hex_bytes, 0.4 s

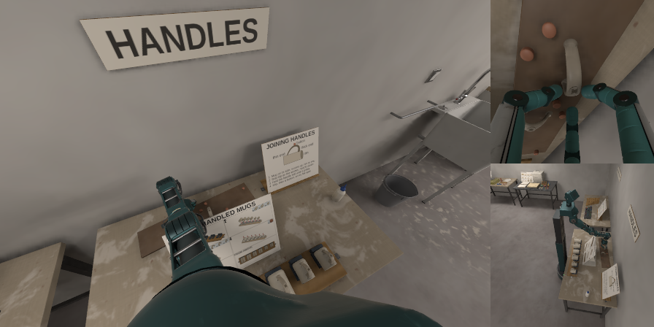R -284 807 400, -2 95 32, -37 -30 88, 32, tips 0 -25 152, 21 12 151, -20 12 151. Base. Head -24 48. Camera 866, 0 74 67, 100 0 0

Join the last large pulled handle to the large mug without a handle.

8197BA8D97DC810804C06800800800800800800800800800800800800800800
